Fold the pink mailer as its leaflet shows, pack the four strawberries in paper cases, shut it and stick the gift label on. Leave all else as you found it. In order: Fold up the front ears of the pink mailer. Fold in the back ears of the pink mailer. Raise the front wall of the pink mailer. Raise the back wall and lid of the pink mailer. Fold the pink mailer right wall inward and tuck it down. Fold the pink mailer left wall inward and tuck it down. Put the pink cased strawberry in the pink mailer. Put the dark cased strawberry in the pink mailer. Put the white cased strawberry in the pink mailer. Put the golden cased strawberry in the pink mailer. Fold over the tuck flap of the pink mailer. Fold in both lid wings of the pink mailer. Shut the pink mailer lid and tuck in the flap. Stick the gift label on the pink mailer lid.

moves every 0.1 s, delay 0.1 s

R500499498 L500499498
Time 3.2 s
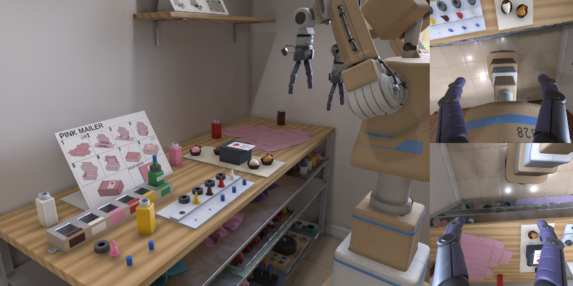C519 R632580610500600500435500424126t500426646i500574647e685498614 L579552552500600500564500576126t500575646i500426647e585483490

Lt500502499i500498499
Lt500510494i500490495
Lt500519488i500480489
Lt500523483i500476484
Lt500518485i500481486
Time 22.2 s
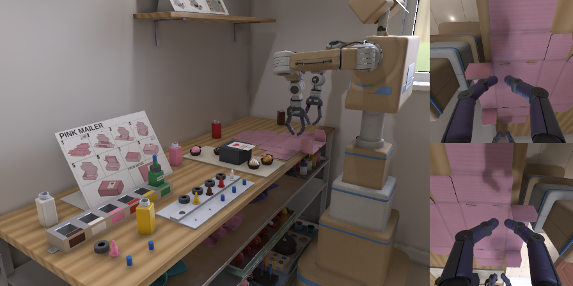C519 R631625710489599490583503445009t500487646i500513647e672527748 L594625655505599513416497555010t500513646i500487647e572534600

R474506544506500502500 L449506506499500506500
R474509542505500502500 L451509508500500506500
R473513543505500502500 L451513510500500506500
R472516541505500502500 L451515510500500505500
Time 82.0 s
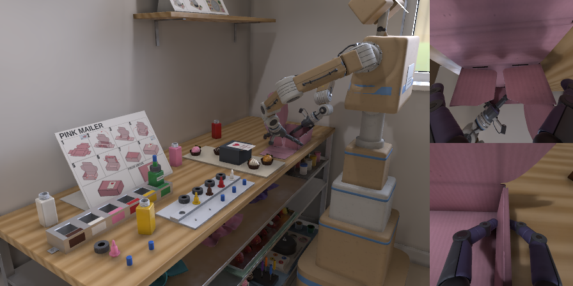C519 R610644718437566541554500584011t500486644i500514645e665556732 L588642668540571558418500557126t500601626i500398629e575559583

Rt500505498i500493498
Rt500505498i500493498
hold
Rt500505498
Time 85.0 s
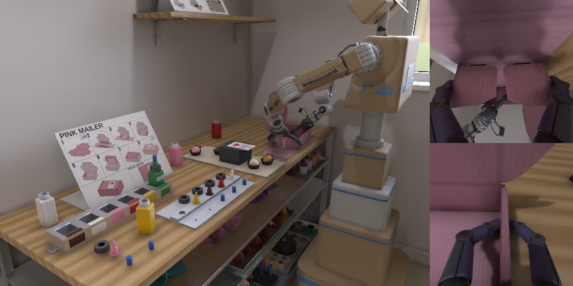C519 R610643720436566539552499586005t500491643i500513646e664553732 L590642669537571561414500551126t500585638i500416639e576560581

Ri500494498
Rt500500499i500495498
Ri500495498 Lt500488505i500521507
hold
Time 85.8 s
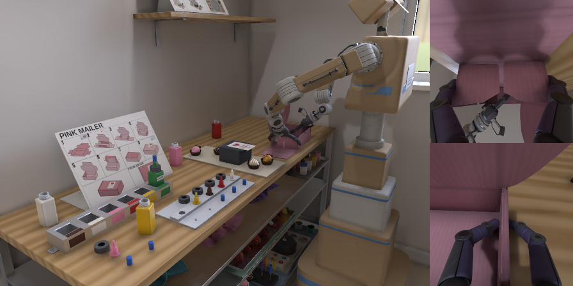C519 R610643720435566538551500586008t500489645i500514646e664552733 L590642669536571561414500551126t500582640i500420640e576560581

R500499501500499501500t500505498i500489496
Rt500507497i500486495e501499503
R499498502500499500500t500507497i500486494
Rt500508497i500483493e503500504
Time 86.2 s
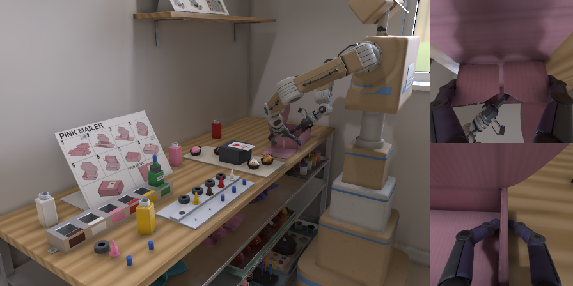C519 R609643720434565538550500587005t500491644i500512646e664552733 L590642669536571561414500551126t500582640i500420641e575560581

R499498502500499500500t500510495i500481491
Rt500508496i500483493
R500498501t500506497i500488495
hold
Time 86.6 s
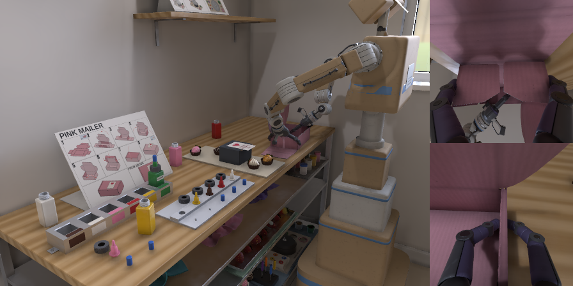C519 R609643721434566537549500587004t500491644i500512646e665551734 L590642670536571561414500551126t500582640i500420641e576560581

Rt500507497i500487494
Rt500509496i500483493
R501499501t500511495i500481491
R500503500i500482492
R500506500t500508496i500486494e501505499
R501507500t500507497i500487495e503507500
R502508500i500486494e503508500
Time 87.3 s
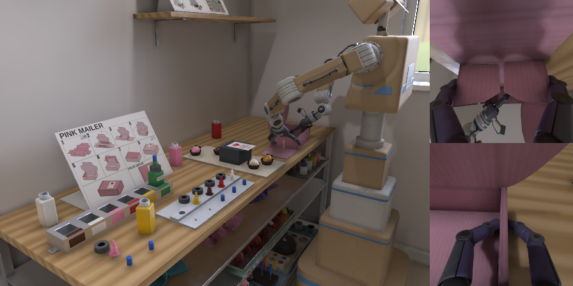C519 R608644721434565537549500587004t500491644i500511646e665553734 L590642670536571561414500550126t500583640i500421641e576560582

R502510500i500485494e501507497
R502511500t500506498i500486494e499507495
R502512500e499507494
R502512500t500505498i500487495e500509494
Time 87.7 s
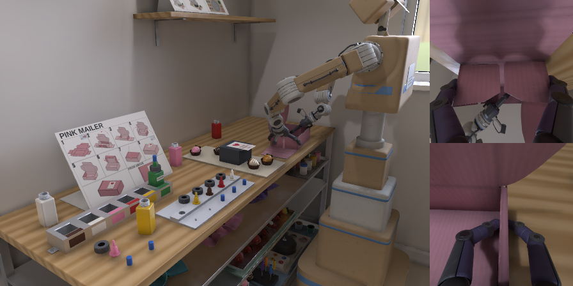C519 R608645721435567537549500587004t500491644i500512646e666553735 L590642670536571561414501551126t500583640i500421641e576560582

R502512500e499509493 Lt500493504i500511505
Ri500488495e498509492 Lt500496502i500506503
Rt500505498 Lt500498501i500502501
R501511500 Lt500492504i500509504
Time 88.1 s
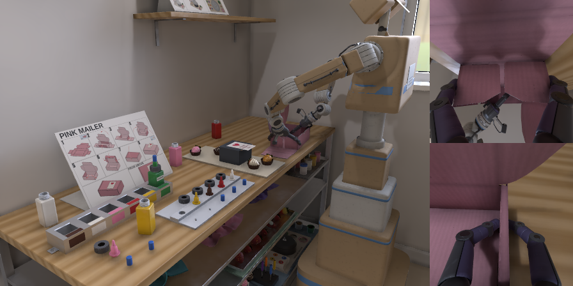C519 R609645721436568536549500587004t500491644i500512646e667554736 L590642669536571561414500551126t500584639i500420641e576560582

Lt500485506i500519506
Lt500485507
R501509500t500504499i500491497 Lt500489505i500515505
R501502499t500501500i500497499 Lt500497502i500504502
R500495499t500499500i500501500 L501499499t500502499i500498499
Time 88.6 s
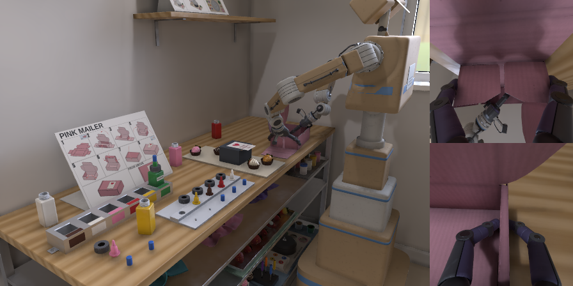C519 R609645721436568536549500587005t500490645i500512646e667554736 L590642669536571561414500551126t500584640i500420641e576560582

R500494499t500497500i500503500 L498497494t500504497i500496498
Rt500495500i500504500 L495494487t500505496i500495497
R502497498t500490500i500509500 L493492483t500509493i500489494
Rt500489500 L493492483t500509493i500488493
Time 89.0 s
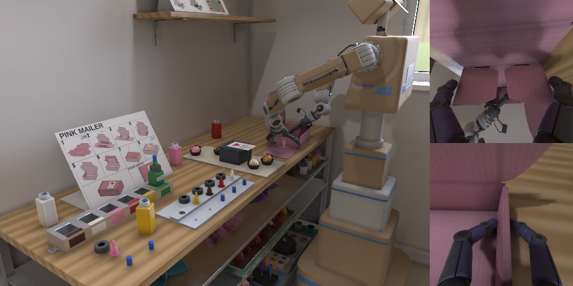C519 R608644721435566537549500587018t500483645i500518646e667554736 L588641665536571561414500551126t500590635i500413638e575558578

Rt500490501i500506500 L495495489t500506496i500491495
Rt500494501i500502500
Ri500499500 Li500498499
Rt500507498i500490497
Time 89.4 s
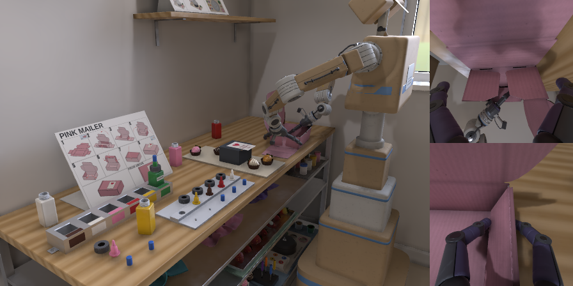C519 R608644721434566537549500587033t500473646i500523646e667554736 L586640662536571561414500551126t500596631i500405633e574557575

Rt500515496i500481494
Rt500517495i500478492
R502499500t500511496i500484494
R502500500t500508498i500489497
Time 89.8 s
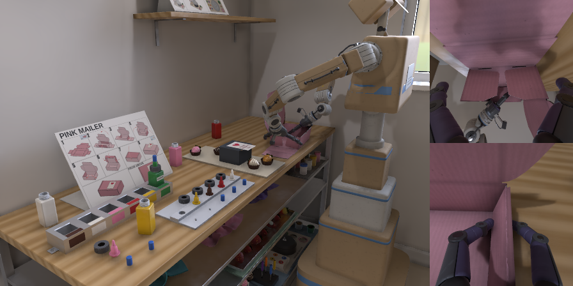C519 R608644721434566537549500587019t500480645i500516645e667554736 L586640663536571561414500552126t500596631i500404632e574557575

Rt500505499i500493498
Rt500503500i500496499
Rt500502500i500497500
Rt500502500i500499500
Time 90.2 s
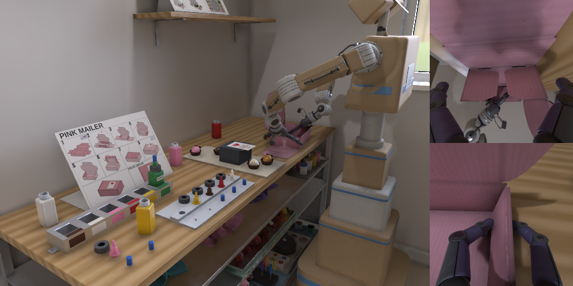C519 R608644721434566537549500587021t500479646i500517646e667554736 L587640662536571561414500552126t500596631i500404632e574557575

R501499502500499500500t500505498i500493497 Lt500505495i500494496
R500498506500498500500t500511496i500484494
R500497506500498500500t500515494i500479491 L503499503
R500497504 L506501509
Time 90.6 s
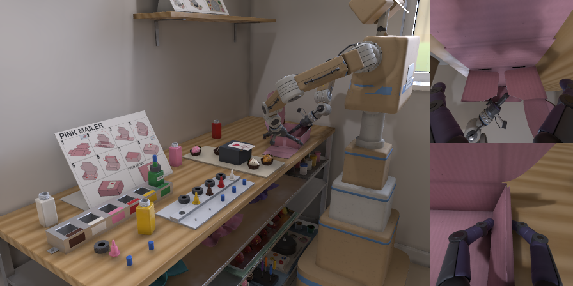C519 R608644722434566536547500588017t500481645i500514645e667552736 L587640663536571561414500552126t500600627i500399630e575557576

Rt500515495i500480492 L509502513
Ri500481492 L509503514
L509503513
L509502514
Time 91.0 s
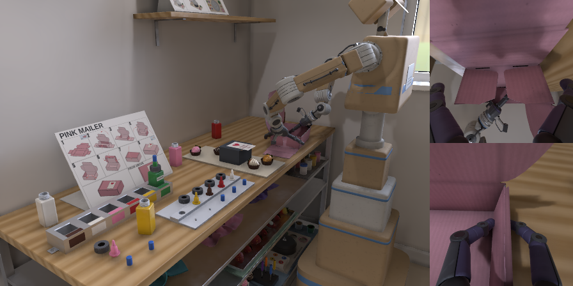C519 R608644722434566536547500588015t500482645i500514645e667551737 L590642668537571561414500552126t500600627i500399629e575559580

L507501511
L504500505
L502499501
hold
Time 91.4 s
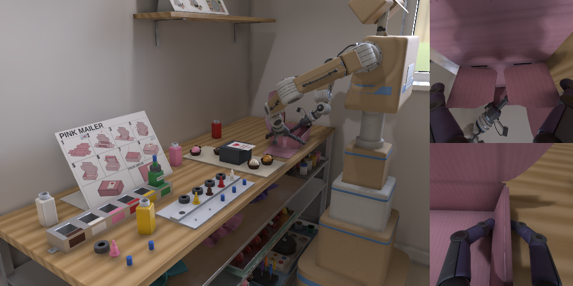C519 R608643722434566536547500588015t500482645i500514645e667551737 L591643671536571561414500552126t500600627i500399629e576560583

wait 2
Rt500513495i500483493 L502498502500498500500t500494506i500507504
Rt500511496i500485494 L503498504500496500500t500488511i500513509
Rt500510496i500487495 L503499504500495500500t500488510i500513508
Rt500509497i500488496 L503499504500495500500t500494505i500511508
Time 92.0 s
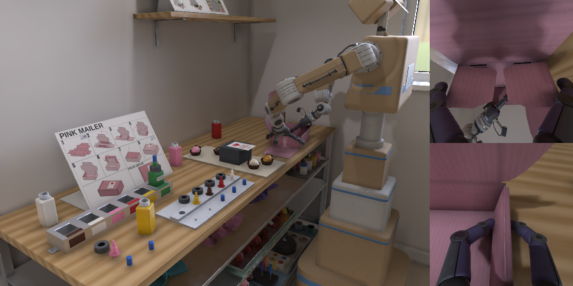C519 R608644723434566536547500588016t500482645i500514645e667551737 L592642672534571562413500548126t500593634i500406634e576561582

Rt500508497i500488495 L503498503500497500500t500499500i500503502
Rt500507497i500488495 L502498503500498501500t500498500i500507504
Rt500505498
Lt500498501i500509505
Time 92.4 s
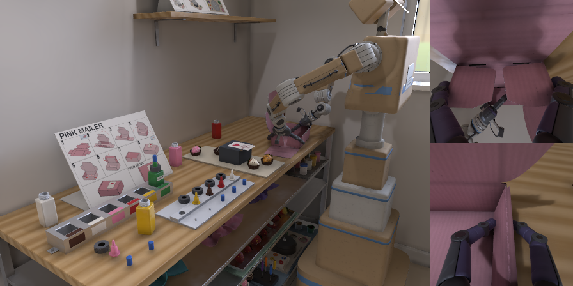C519 R608643723434566536547500588017t500483645i500517646e667551737 L592643673532571563411500545126t500590635i500407634e576562582

Ri500487495 Lt500498502i500510506
Lt500497502i500511506
Rt500504499 Lt500496503i500512507
Lt500494504i500514507
Li500514507
Lt500495503
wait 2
R501498498t500508497i500479491 Lt500490505i500521510
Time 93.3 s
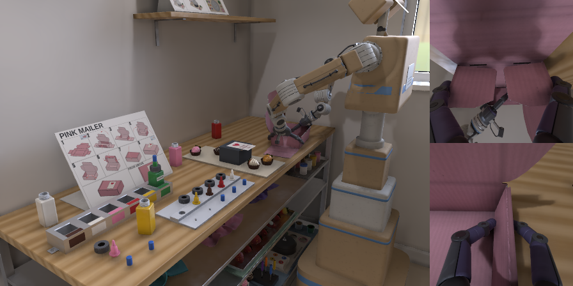C519 R608644723434566536547500588017t500483645i500517646e667551737 L592642673532571563411500545126t500588637i500410636e576562582

R502498499t500513495i500473487e502501502 L502499502t500489505i500524510
R502499499i500472486e504502504 L502499503t500488506i500526511
R502499498t500511495i500473486e504503504 Lt500489505
Rt500508496i500477489e502501502 Lt500488506i500522509
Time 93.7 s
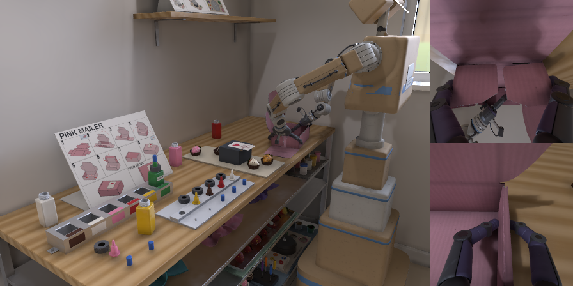C519 R608644724434566536547499588007t500489643i500513645e668552738 L592642673532571563411500545126t500585638i500416639e576562582

R501498497t500506498i500480491 Li500524509
Rt500504499i500482492 Lt500488506
Rt500503499i500483493
Rt500502499i500484493
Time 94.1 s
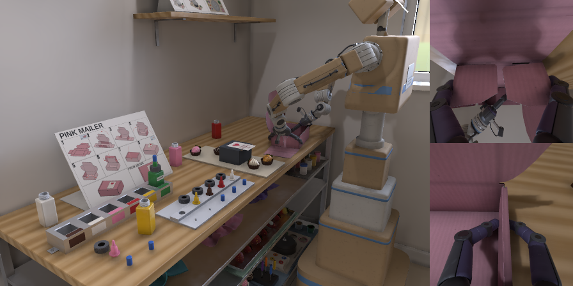C519 R608643724434566536547499588007t500489644i500513645e668552738 L592642673531571563411500545126t500585639i500416639e577562582

Rt500501499i500486494
Rt500501500i500488495
Rt500500501
Lt500489505i500523508
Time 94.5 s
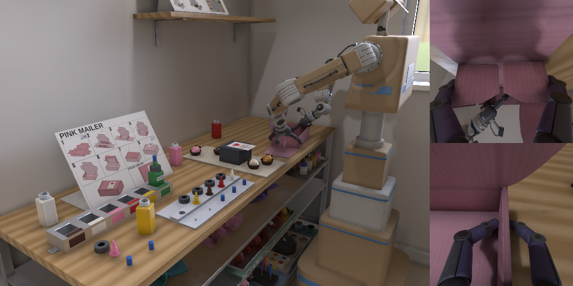C519 R608643724434566536547499588009t500488644i500513646e668552738 L592642673531571563411500545126t500582640i500419640e577562582

Ri500489496
Rt500498500i500492497 Lt500492504i500519507
R501499497t500497500i500494497 Lt500495502i500514506
Rt500497500i500495498 L502499502t500497501i500510505
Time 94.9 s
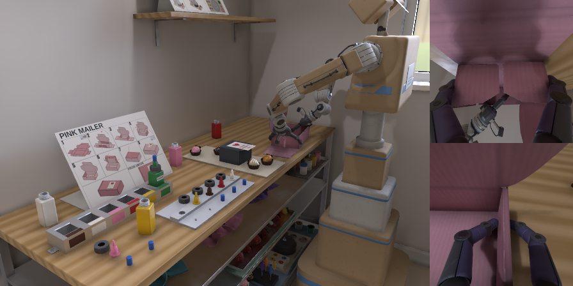C519 R608643724434566536547500588013t500486645i500515646e668552738 L592642673531571563411500545126t500582640i500419640e577562582

R502499499500499500500i500493497 L502499501t500499501i500508504
Lt500499501i500506504
Ri500491497 L501499501t500499501i500505503
Rt500501500i500491497 Lt500499500i500504502
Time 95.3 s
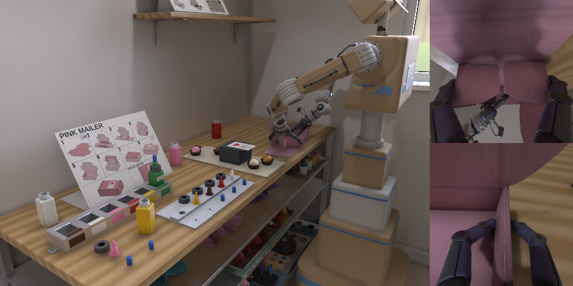C519 R608644724433566536547499588015t500484645i500515646e668552738 L592642673532571563411500545126t500584639i500417640e577562582

Li500504502
Ri500492497 Lt500499501i500503502
Lt500499501
Li500504502
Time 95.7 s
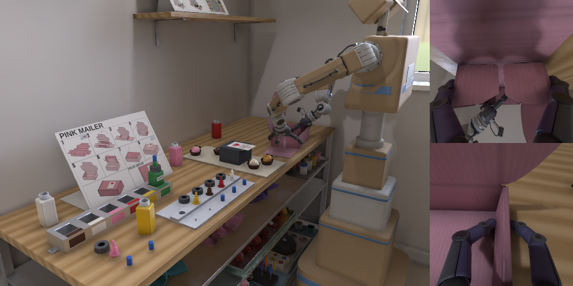C519 R608644724433566536547499588014t500484646i500514646e668552738 L592642673532571563411500545126t500586639i500415639e577562582

hold
Rt500503499i500489496
R501498500t500510496i500480490 Lt500498501i500504502
R500498501500499500500t500517493i500471484e503500504
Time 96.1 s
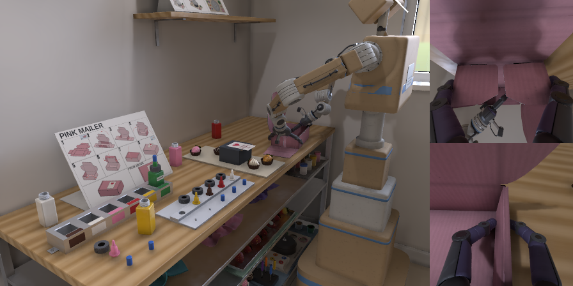C519 R608644724433566536547499588010t500486645i500512646e668552738 L592643673532571563411500545126t500586638i500414639e577562582

R499498501t500516493i500470483e504502504
R499498500499498501500i500472484e503500504 L502499501
R499498501t500513494e502499503
R499498502500498501500e502499503
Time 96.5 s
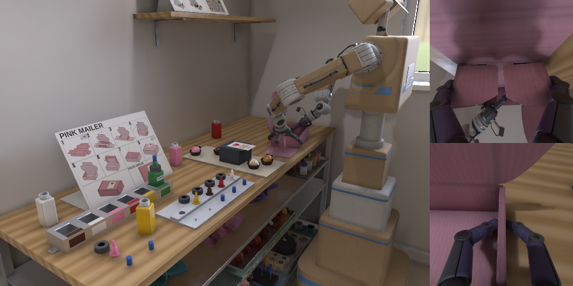C519 R608643725433566534545500589003t500489644i500509644e670552740 L592643673531571563410500544126t500587638i500414639e577562582

Rt500514494
Rt500509496i500481490
Rt500503499i500489495
Rt500504499i500487495
Ri500487494
R501503499t500506498i500486494
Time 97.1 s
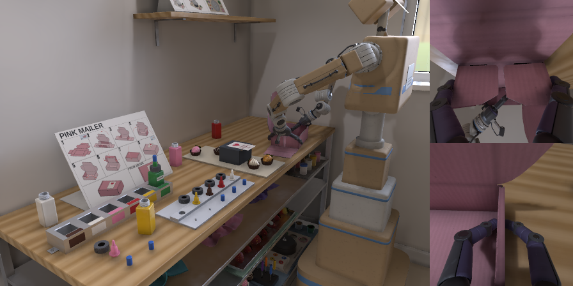C519 R607643726432565533544500590004t500488645i500509645e670552741 L592643673531571563410500544126t500587638i500415639e577562582

R501507499t500507497i500485493e502508498
R501507499t500508497i500484492e504510499
R501508499i500483492e504510499
R501510499t500509496i500485494e502510497
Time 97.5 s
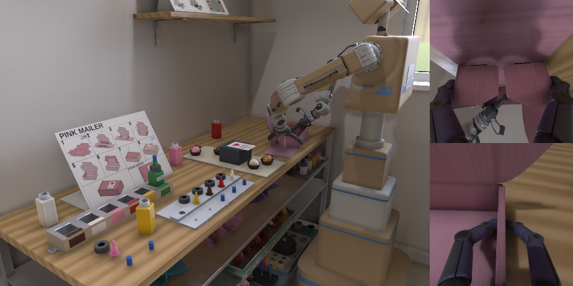C519 R607644726432566533544500590004t500488645i500509644e671554741 L592643673531571563410500544126t500587638i500415639e577562582

R501511499i500486494e502511496
R502512499e502511495
R502512500e501511494
R502512500
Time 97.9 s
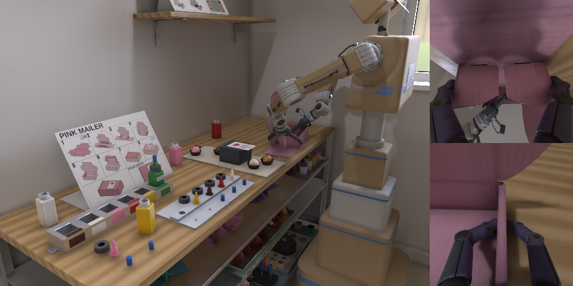C519 R607645725433567533544500590004t500489644i500510645e674556742 L592643673531571563410500544126t500587638i500415639e577562582

Rt500507497i500486494
Li500502501
hold
hold
R499502500502499503500t500504499i500493498
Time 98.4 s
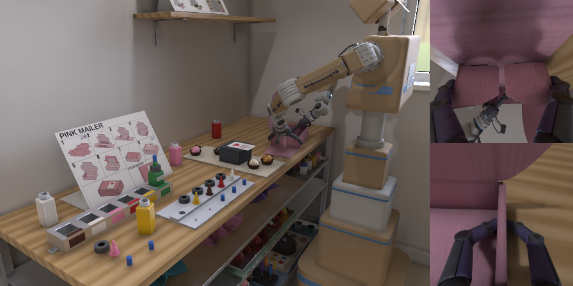C519 R607645725434567532544500590004t500489644i500510645e674556743 L592643673531571563410500544126t500587638i500416639e577562582

R496495500502498503500t500501500i500499500
R495494500502498503500t500498500i500502500
R498495499t500496500i500503500
R501496498t500491500i500507499
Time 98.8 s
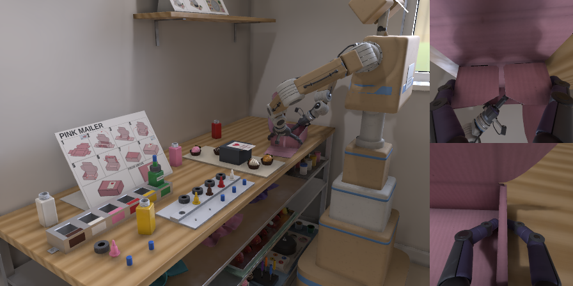C519 R606644726432567531542500591009t500488644i500514646e673554743 L591643673531571563410500544126t500587638i500416639e577562582

Rt500492501i500508499
Rt500494501i500508500 Li500502501
Ri500505501
Rt500498501i500501501 Lt500499500i500501500
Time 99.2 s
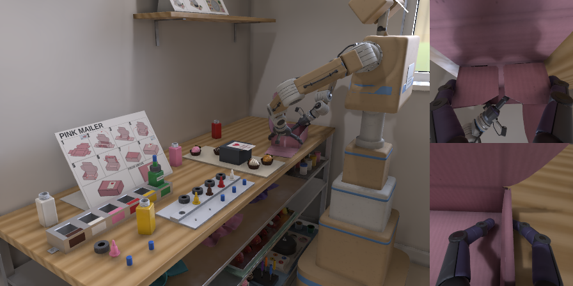C519 R606644725432566532542500591026t500479645i500522646e673554742 L592643673531571563410500545126t500586639i500416639e577562582

Lt500502499i500499499
Lt500504497i500496497
Lt500506496i500494497
Lt500508494i500491495
Li500492496
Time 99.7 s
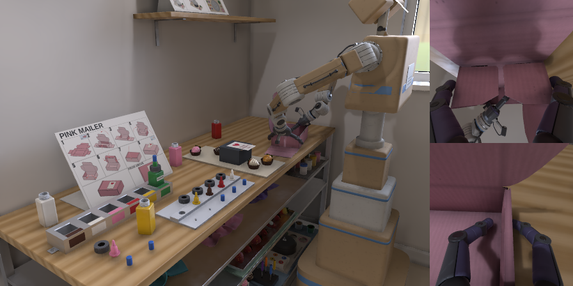C519 R606644725431566532542500591028t500477646i500522647e673554742 L592643673531571563411500545126t500591635i500411637e577562582

Lt500504497i500494497
Li500497498
Lt500501499
L501498499
L498496493
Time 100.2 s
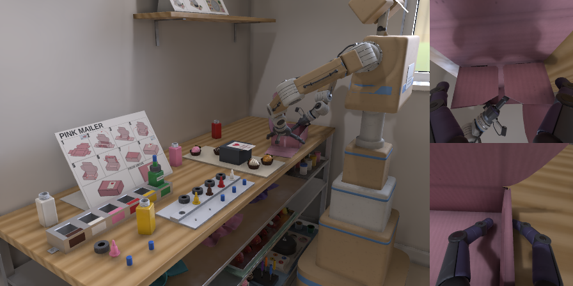C519 R606644725431566532542500591028t500477646i500522647e673554742 L592643673531571563411500545126t500596631i500404633e577562582

L494494486
L493493482
L493493483
L496495490
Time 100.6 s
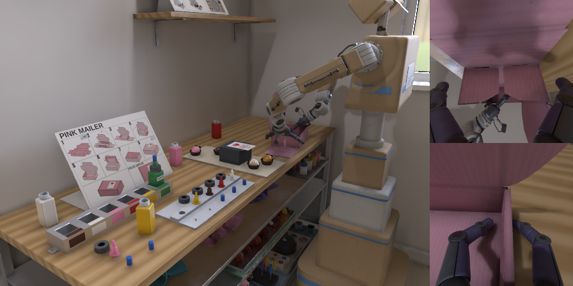C519 R606644725431566532542500591028t500477646i500522647e673554742 L589641668531571563411500545126t500596631i500404633e576559576

hold
L502498500
hold
hold
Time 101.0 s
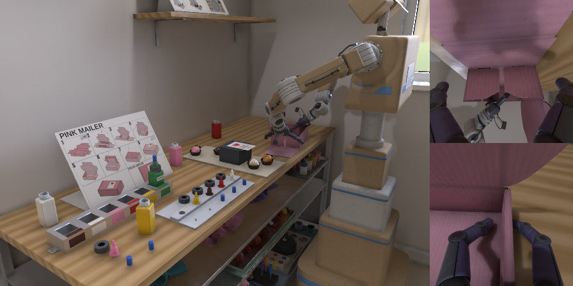C519 R606644725431566532542500591028t500477646i500522647e673554742 L589640666531571563411500545126t500596631i500404633e575559575

R501499500t500505500i500495500 L499494494497500501500t500495505i500506504
L496490489494499503500t500489509i500512508
R501500501t500505500i500495500 L495488487492499504500t500488509i500512508
Rt500505500i500495500 L495488487491499504500t500487509i500511507
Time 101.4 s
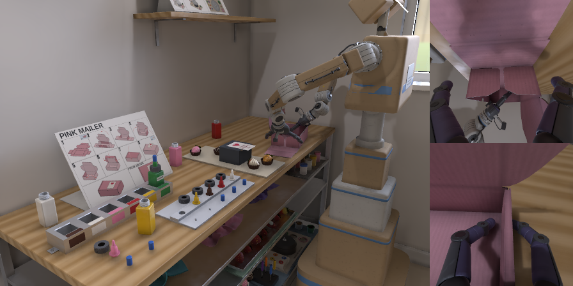C519 R606644726432566532542500591019t500482646i500518647e673554742 L587637662528576558410500544126t500587639i500413639e574555573

Rt500505500i500495500 L495488487491500504500t500488508i500513508
Rt500505500i500499500 L495488487492500504500t500489505i500512506
R501500501t500505500i500501500 L496487487492499504500t500490502i500512504
Rt500505500 L496488487492499504500t500492500i500512501
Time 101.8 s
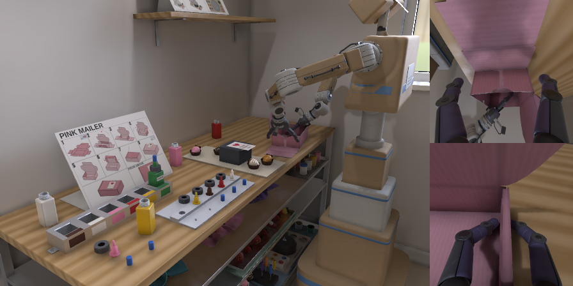C519 R606644726432566532542500591011t500488646i500516647e673554742 L584633657523584549410500543126t500572646i500427646e572549573

R502500501t500505500 L495488486491499504500t500496500i500513501
Rt500505500 L495490487491499504500t500498500i500512500
R501500501t500503498i500494498 L496491488491499504500t500492500i500512500
R501500501500499501500t500506496i500487495 L496494488492500504500t500491500i500511500
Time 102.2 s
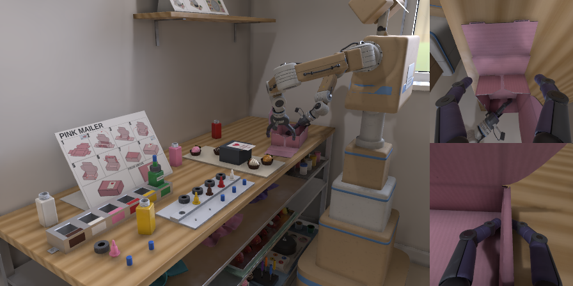C519 R606645726432566532542500591008t500493646i500517647e673554742 L582629651517590539409500541106t500566646i500443647e571544573

R501500501t500510494i500480492 L497496488492500504500t500491500i500512500
R501501501t500511495i500481492 L497498489491500504500t500492500i500512500
Rt500511495 L497500490491500504500t500493500i500512500
L496502490491500504500t500492500i500512500e498492515
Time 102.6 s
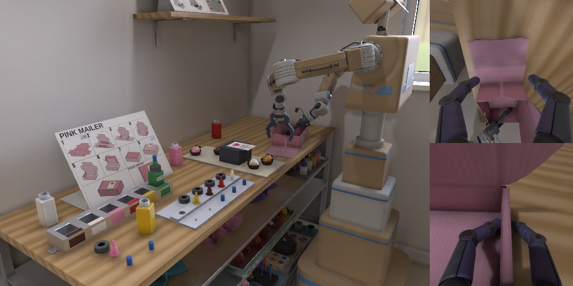C519 R606645726432566531541500591004t500494645i500514646e673554742 L580629646512595528409500541081t500554646i500457647e570541576

R501501502 L497504490491500504500t500492500i500512500
L497504490491500504500t500491500i500512500
R502502502 L497505490492500504500t500491500i500512500
L496506490492500504500t500491500i500512500
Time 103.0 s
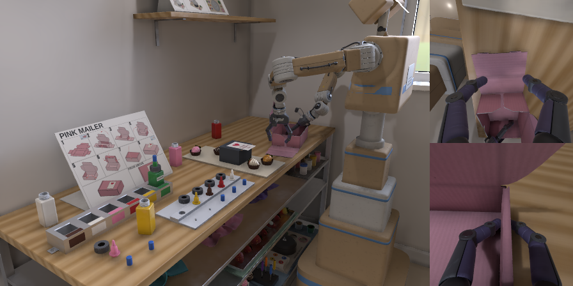C519 R606645726432566531541500591004t500494645i500514646e673554743 L578631641507598517409500541056t500544646i500470647e570539581

L497506490491500504500t500489500i500505500
R502503503 L497505491491500504500t500488500i500506500
L497505491491500504500t500488500i500503500
Re502504500 L496506490492500504500t500488500
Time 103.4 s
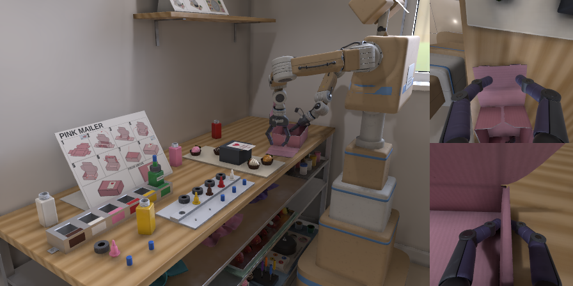C519 R606645726432566531541500591004t500493645i500514646e673554743 L576634637502600504409500541034t500530646i500478647e570540587

L498503494495500503500t500497499i500506498
Lt500495500i500501500
R501503503501499501500 Lt500496499i500505499
Lt500491498i500510497
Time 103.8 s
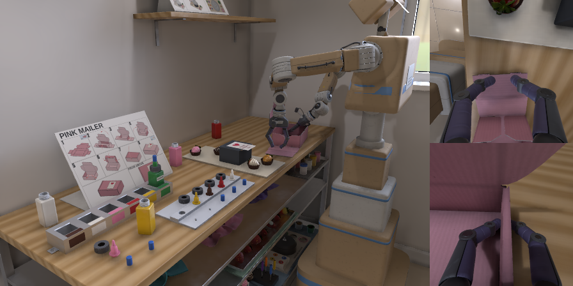C519 R606645726432566531541500591004t500493645i500514646e674555743 L575635635500600500409500541024t500522646i500482646e570540589

Lt500499500i500498500
Li500495501
hold
L501499501
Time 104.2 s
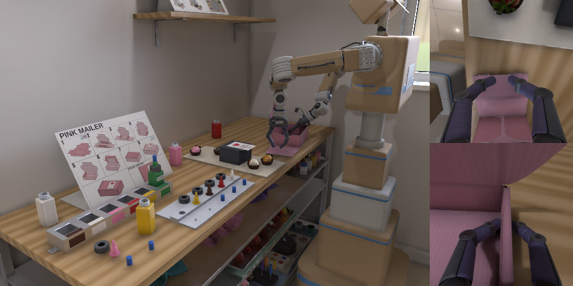C519 R606645726432566531541500591004t500493645i500514646e674555743 L575635635500600500409500541023t500521646i500481646e570540589

hold
hold
hold
L502509500
L503519499500499500500
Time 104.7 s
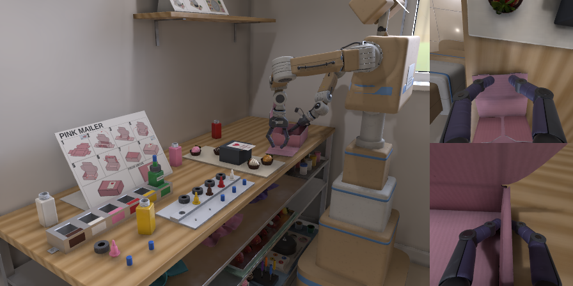C519 R606645726432566531541500591004t500493645i500514646e674555743 L575637635500600500409500541024t500521646i500480646e570541589

L504525499
L504522499500499500500
L504516500
R502503502 L503508502
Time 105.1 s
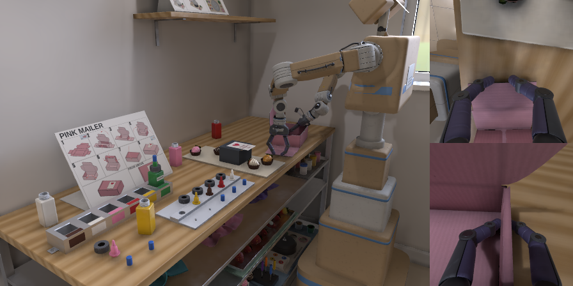C519 R606645726432566531541500591004t500493645i500514646e674555743 L576646635500600500408500540024t500521646i500480646e572547591

L503503505
L505500509
L505498508
L503495505i500499501
